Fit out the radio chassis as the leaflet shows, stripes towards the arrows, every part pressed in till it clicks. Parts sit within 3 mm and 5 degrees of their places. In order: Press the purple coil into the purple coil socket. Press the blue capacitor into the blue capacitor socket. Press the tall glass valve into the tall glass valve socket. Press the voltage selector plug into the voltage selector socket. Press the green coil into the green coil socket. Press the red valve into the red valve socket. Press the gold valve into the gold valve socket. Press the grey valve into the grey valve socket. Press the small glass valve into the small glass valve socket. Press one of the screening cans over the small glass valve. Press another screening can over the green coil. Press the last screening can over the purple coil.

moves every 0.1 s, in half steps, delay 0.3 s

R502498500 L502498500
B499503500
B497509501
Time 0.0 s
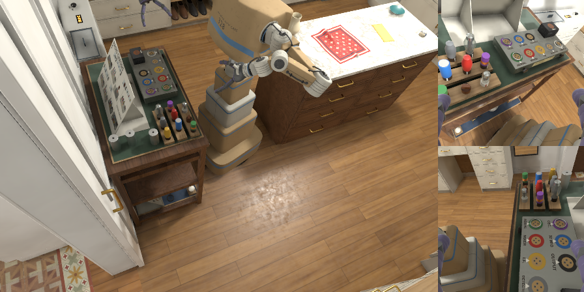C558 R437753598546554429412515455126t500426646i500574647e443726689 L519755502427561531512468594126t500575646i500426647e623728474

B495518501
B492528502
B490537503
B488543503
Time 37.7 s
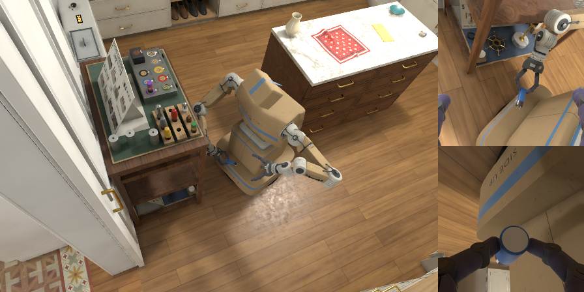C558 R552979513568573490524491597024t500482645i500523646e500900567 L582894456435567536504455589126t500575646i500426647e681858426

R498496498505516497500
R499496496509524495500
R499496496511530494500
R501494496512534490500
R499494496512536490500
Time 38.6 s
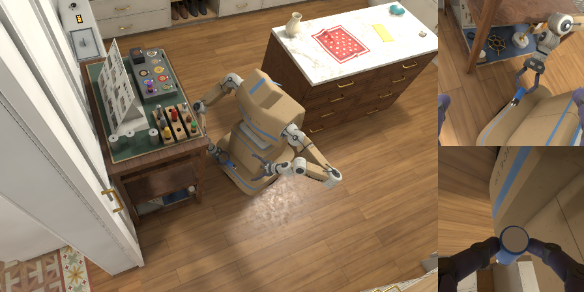C558 R551979511568569477552477583024t500482645i500523646e500905576 L582894456435567536504455589126t500575646i500426647e681858426

R499494496511532486500
R501494494511532486500
R501496494511532484500
R499496494511532484500
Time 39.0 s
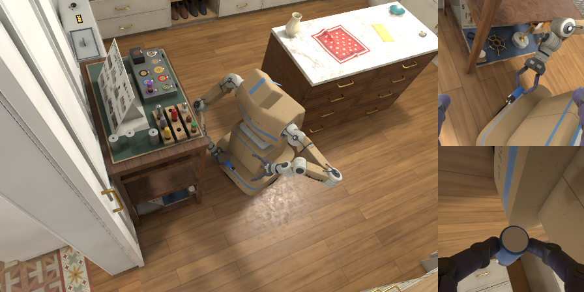C558 R551978509568565466567465565024t500482645i500523646e501908583 L582894456435567536504455589126t500575646i500426647e681858426

R499496496511530482500
R499496496511530482500
R499496494509530481500
R499496494510530479500
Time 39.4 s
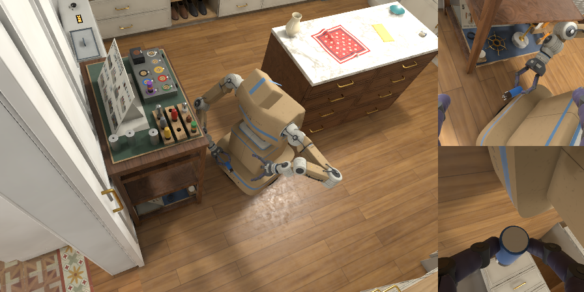C558 R551977508566561455575451545024t500482645i500523646e503911589 L582894456435567536504455589126t500575646i500426647e681858426

R501496496510530479500
R499494494510530477500
R499494494510528477500
R499496494508528477500
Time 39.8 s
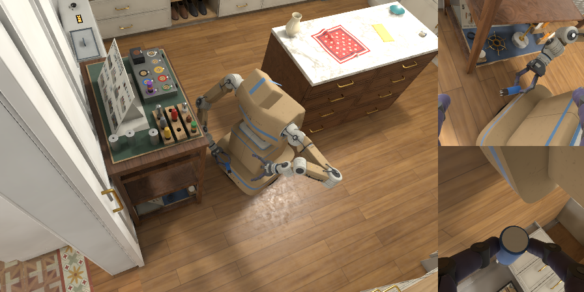C558 R551977506563555446574437523024t500482645i500523646e507915595 L582894456435567536504455589126t500575646i500426647e681858426

R499496494508528477500
R499496496508526475500
R501496494508524475500
R501496494506524477500
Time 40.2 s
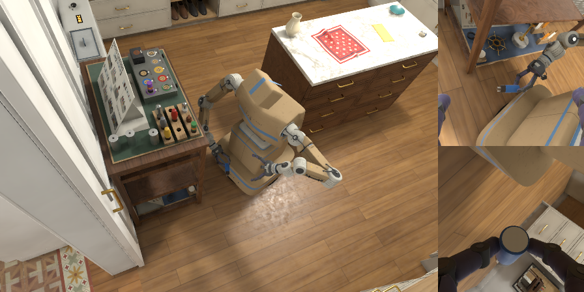C558 R550976504560550438567426506024t500482645i500523646e510917598 L582894456435567536504455589126t500575646i500426647e681858426

R501496496505520481500
R500496498502514486500
R500496500501506492500
hold
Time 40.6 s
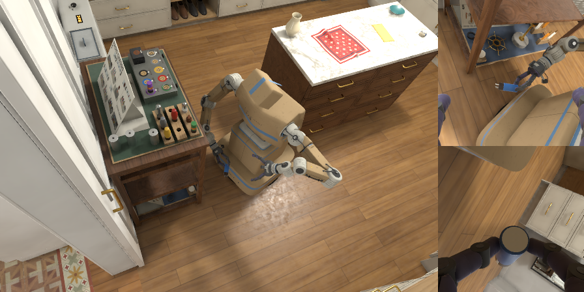C558 R550976503556543429550414488024t500482645i500523646e516920602 L582894456435567536504455589126t500575646i500426647e681858426

hold
hold
R500496500 L502494502
R500488500e503490496 L502486502e498496500
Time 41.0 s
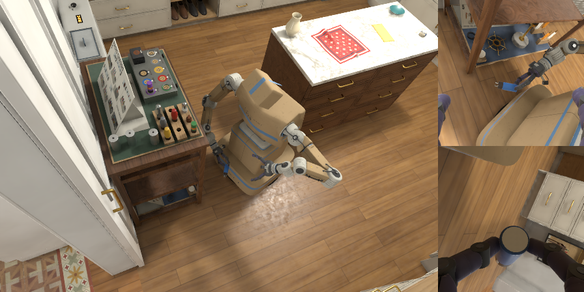C558 R550976502555541427546412485024t500482645i500523646e516920602 L582894456435567536504455589126t500575646i500426647e681858426

R500476500e505480497 L502478502e496490499
R500468500e505470497 L502468502e494484499
R498460500e503462496 L500460502e492478499
R498450500500500502500t500532482i500451469e502456498 L500450502498500502500e492474499
R500444500e502454502 L502444502e489474496
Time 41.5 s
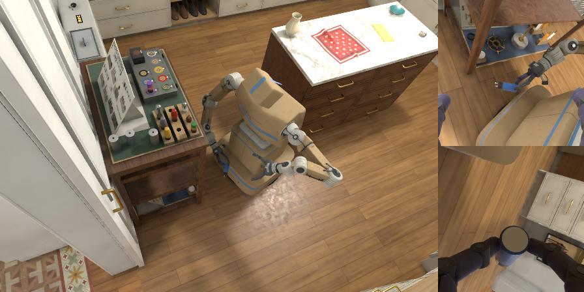C558 R550973502555541427546412485024t500482645i500523646e517917602 L582891456435567536504456589126t500575646i500426647e681855427

R500450500e502456500 L502450502e488474498
R500456502e505458497 L500456502e490472498
R502458502e505456497 L500458502e492470499
R502456502498500500500e503454496 L502454502e492468499
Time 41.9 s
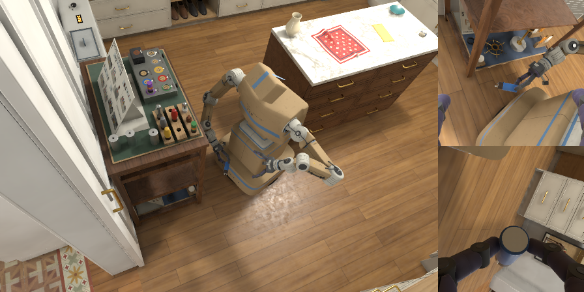C558 R550964502555542427547413485024t500482645i500522646e517910602 L582882456435567536504456590126t500575646i500426647e680850426

R500454502e503454496 L502454502e492468499
R500452500e505456497 L502454502e492468499
R500454500e503456496 L502456502e494466501
R500458502e503456494 L500458502e494466501
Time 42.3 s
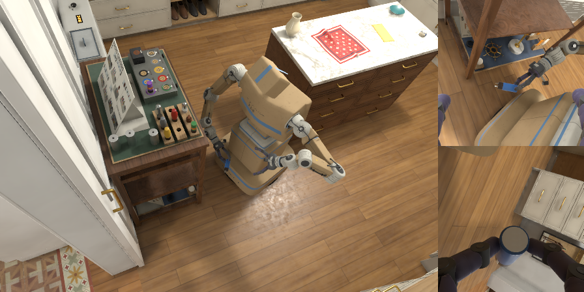C558 R550954502555541427546413486024t500482645i500522646e518898602 L582871456435567536504456590126t500575646i500426647e679841427

R500458502e503456496 L500456502e492466501
R500456502e503456496 L502454502e494466501
R502458502e505458497 L502458502e494466501
R502456502e505458497 L500458502e494466501
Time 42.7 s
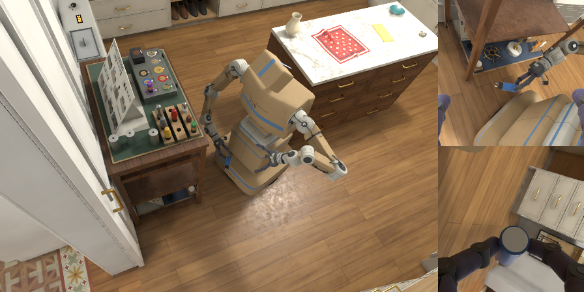C558 R549945502555541427546413486024t500482645i500522646e519889602 L582863456435567536504456590126t500575646i500426647e678834427

R500456500500500500500e503456494 L500458502e494466501
R500456502e503456494 L502458502e494464501
R502456502e503456496 L502456502e494464501
R502456502e503456496 L500456502e494464501
